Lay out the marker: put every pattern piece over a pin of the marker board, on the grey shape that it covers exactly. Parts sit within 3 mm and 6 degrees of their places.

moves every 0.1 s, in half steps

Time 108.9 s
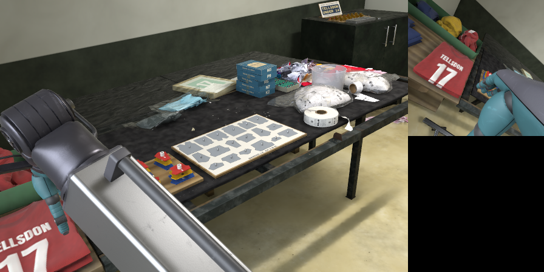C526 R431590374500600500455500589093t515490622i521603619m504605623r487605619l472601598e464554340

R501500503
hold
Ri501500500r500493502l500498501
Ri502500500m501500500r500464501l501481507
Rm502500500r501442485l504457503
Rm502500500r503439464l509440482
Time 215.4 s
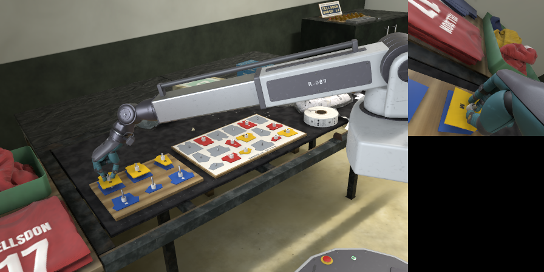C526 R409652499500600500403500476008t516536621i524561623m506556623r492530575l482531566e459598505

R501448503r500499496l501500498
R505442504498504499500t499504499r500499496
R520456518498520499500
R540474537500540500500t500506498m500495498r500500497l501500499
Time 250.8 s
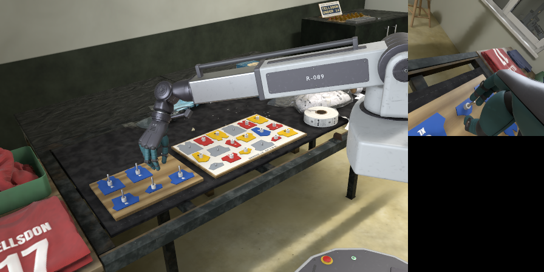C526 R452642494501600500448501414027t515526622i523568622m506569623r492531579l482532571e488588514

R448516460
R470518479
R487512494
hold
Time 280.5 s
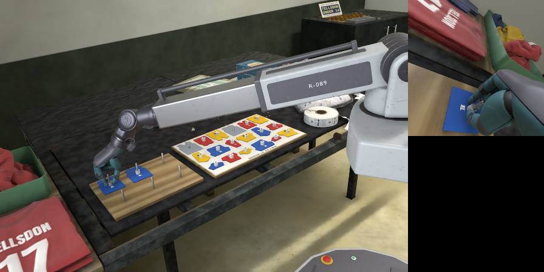C526 R409657499500600500403500476009t515535622i524560622m506558623r492532578l482532570e459602505

Rt500500499i500503501m500499500
Rt500505498i499500500m500498498r500499498l501500499
Rt501507497i499497499m500497497r500499496l501499496
Rt500505499i500498500m500498499
Rt500503499m500497499r500499496l501499496
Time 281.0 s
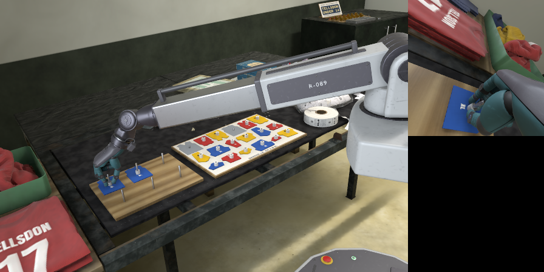C526 R409658499500600500403500476008t515537621i523561623m506558622r492531575l482531567e459602505

Rr500499496l501500497
Ri500499500r500499496
Rr500499496
hold
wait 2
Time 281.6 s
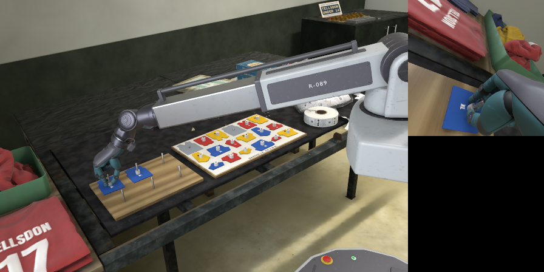C526 R409658499500600500403500476008t515537621i524561623m506558623r492529571l483531563e459602505

R499486502
R499474502
R502462501
R502454501
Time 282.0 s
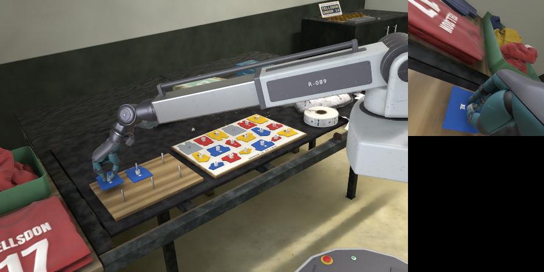C526 R409652499500600500403500476008t515537621i524561623m506558623r492529571l483531563e459598505

R499444502
R504442506t500504499i500499500
R525456523l501500500
R548476543r500500498
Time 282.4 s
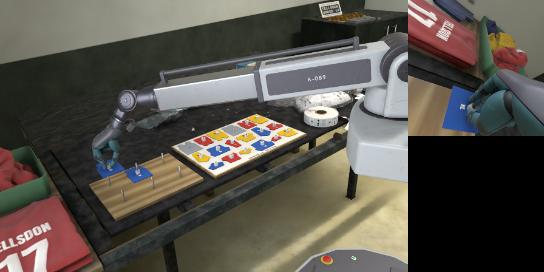C526 R412641502500600500403500476008t515537621i524561623m506558623r492529571l483531563e461588506

R572490563m500496499
R587494577500498500500
R595498585
R596500586t500505499i499498500r499500498
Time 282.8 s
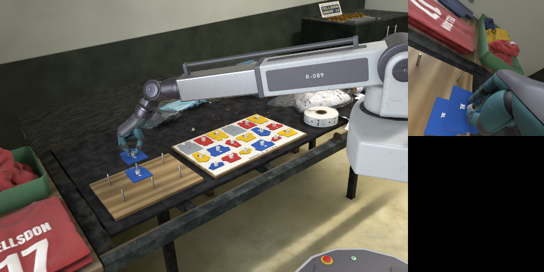C526 R429640517500600500403500475008t516537622i524561623m506558623r492529570l483531562e478587519

R596500586498498499500t500506498i499497499m500496498r500500497l501500499
R596500586t500507498m500495498l501500498
R598502587501498498500r500500496
R598504587l501500499
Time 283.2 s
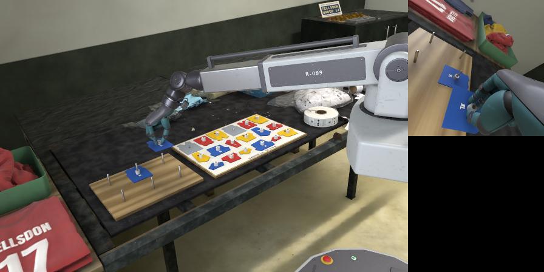C526 R452641537500600500403500474007t516537622i523560622m506557623r492529568l483531560e498587535

R595512585r499500497
R589522582
R577534570
R562544556501498498500
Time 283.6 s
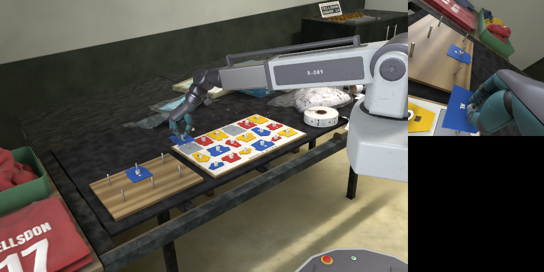C526 R471646553500600500403500474007t516537622i523560622m506557623r492529567l483531559e515591549

R538538536
R519528520
R507514508
hold
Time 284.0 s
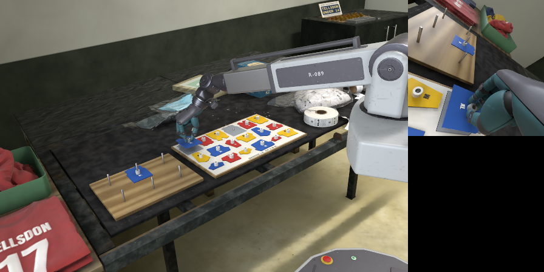C526 R475651557500600500404500473007t516537622i523560622m506557623r492529567l483531559e519596553

R500500500
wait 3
R498500499
hold
hold
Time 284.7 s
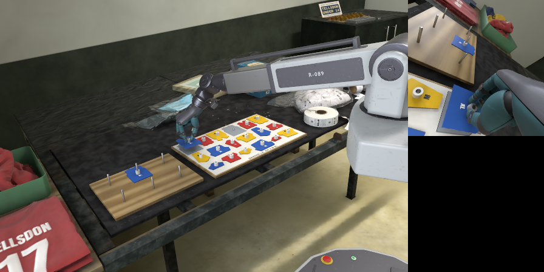C526 R475651557500600500404500473007t516537622i523560622m506557623r492529567l483531559e519596553

hold
R501506503
R501512503t499507498i500498500r500500497
R501516503
R502516501
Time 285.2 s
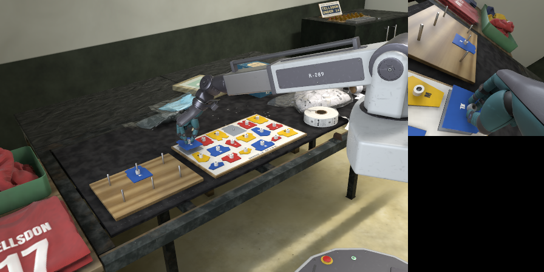C526 R475653557500600500404500473007t515537622i523561622m506558623r492529566l483531559e519598553

R500518500
R500518500t499505498m500496498r500500499l501500500
R499516502t500502499i500499500m500499499l501500500
R499514502t500499500i500501500m500501500r499500500l500500501
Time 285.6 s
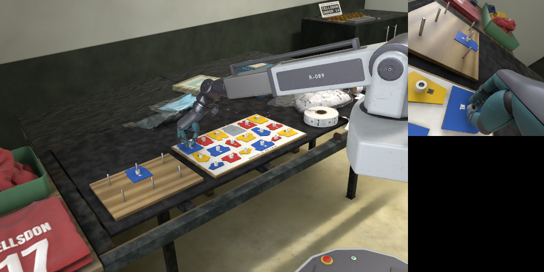C526 R475657557500600500404500473008t515537622i524560622m507558623r492529566l483531559e519601553

Rr499500500l500500501
Rt500499500i500502500m500501500r499500500
Ri500502500m500501500r500500499l501500500
Rt500496500i500504500m500504500
R500504500t500491500i500506500m500509500r500500503l500500502
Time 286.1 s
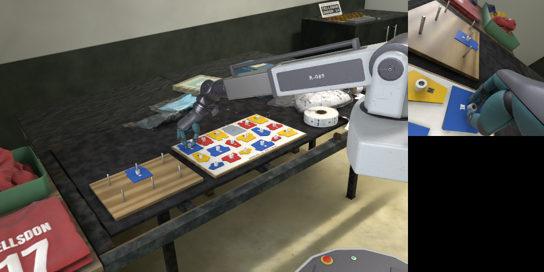C526 R475658557500600500404500473012t515535621i524564623m506560623r492529567l483531559e519601553

R500502500t500487500i500507500m500513500r500501507l500501505
R500496500t500487501i500504500m500512500
R500480500t500490501m500508500r499502506l501500506
R495464497t500499500m499500500r499502505l500501506
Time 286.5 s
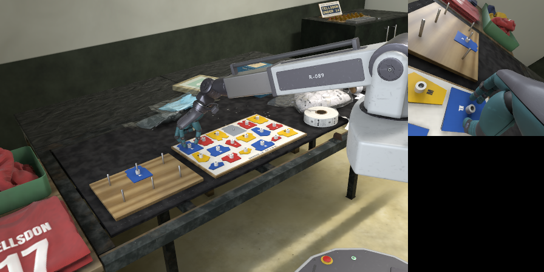C526 R475655557500600500404500473035t515522622i524569623m506573623r492530575l483531565e519600553

R476450480t500503500i500499500m500496500r500501503l500500502
R455444459t500505500r500501502l500501503
R433448437r500500501l500501503
R415460422
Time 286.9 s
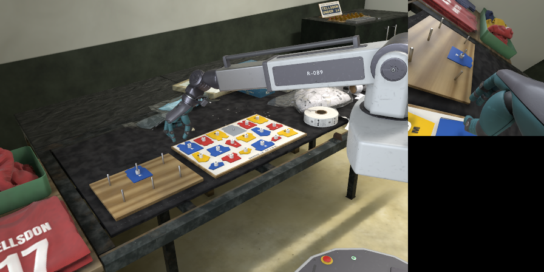C526 R464644546501600500404501473028t515526622i524568623m506569622r491531578l482532569e512590546

R407474416
R406488413499502502500
R404496412
R406500413499502502500
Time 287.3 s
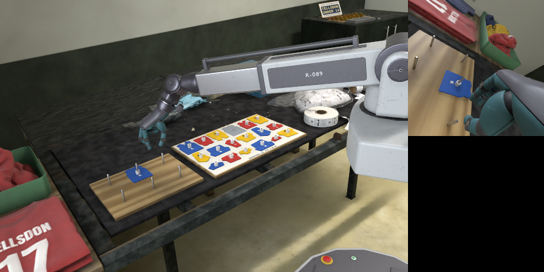C526 R443641527501600500403501474027t515527622i524568623m506569622r491531578l482532570e494587530

R417506423
R431512436
R454516458
R477516478
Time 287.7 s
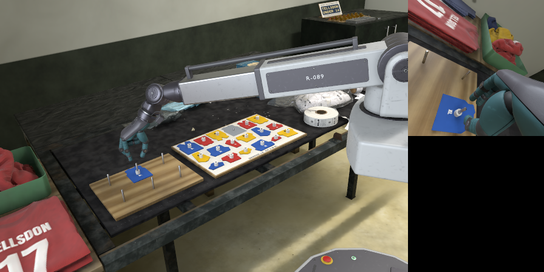C526 R430644515500600500403500475027t515527622i524568623m506569622r491531578l482532570e480589518

R493510492
R498504499
hold
hold
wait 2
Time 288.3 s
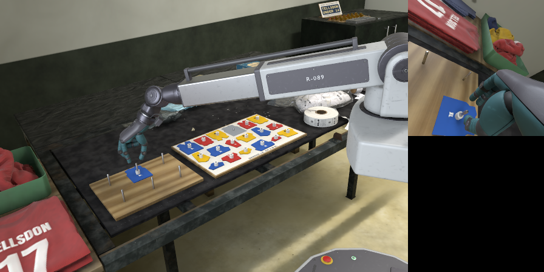C526 R430645514500600500403500475027t515527622i524568623m506569622r491531578l482532570e479591517

hold
R501500503
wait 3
R501512503500502500500t500503500i500495500m500497501
R501528503t500505500i500493499m500496500
